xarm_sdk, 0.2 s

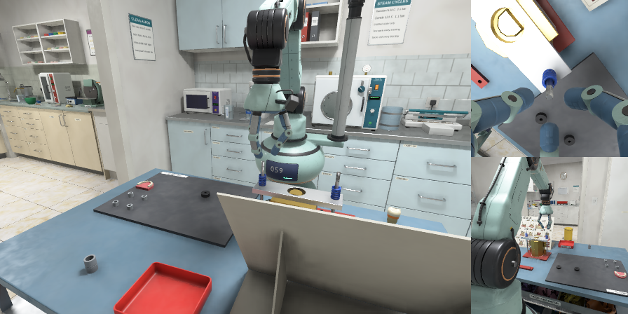R 556 62 1096, 0 0 -100, 37 -93 0, 31, tips 0 -24 146, 20 12 147, -20 12 147. Base. Camera 1071 222 1262, -86 -39 -32, -41 91 0
arm.set_servo_cartesian([555.6, 61.6, 1096.3, -180.0, -0.2, 21.6])
arm.set_gripper_position(186)
arm.move_thumb(0.0, -23.8, 146.3)
arm.move_index(20.2, 11.7, 147.0)
arm.move_middle(-20.4, 11.7, 147.0)
base.move(0.0, 0.0, 0.0)

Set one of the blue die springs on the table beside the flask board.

arm.set_servo_cartesian([555.6, 61.5, 1077.3, -180.3, -0.2, 21.6])
arm.set_gripper_position(182)
arm.move_thumb(0.0, -23.8, 146.7)
arm.move_index(20.0, 11.6, 147.1)
arm.move_middle(-20.3, 11.6, 147.0)
base.move(0.1, 0.0, 0.0)
